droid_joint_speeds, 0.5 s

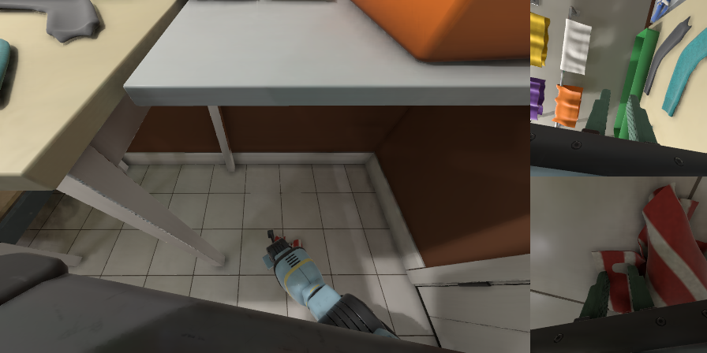R joints 65 -13 -43 27 4 -48 2, 435 -16 14, 1 2 -100, 64 -77 -1, 25. L joints 155 128 -33 134 115 -61 -70, 322 450 957, 100 -2 -6, -6 -1 -100, 23. Torso joints 9. Base. Head 9 57. Camera 314 11 878, 53 9 -84, 16 -99 0

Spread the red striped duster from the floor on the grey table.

[-0.04, 0.03, -0.01, 0.08, -0.02, -0.05, 0.01, 0.77, 0.00, 0.00, 0.00, 0.00, 0.00, 0.00, 0.00, 0.79, 0.000, 0.000, 0.000, 0.000, 0.00, 0.00]
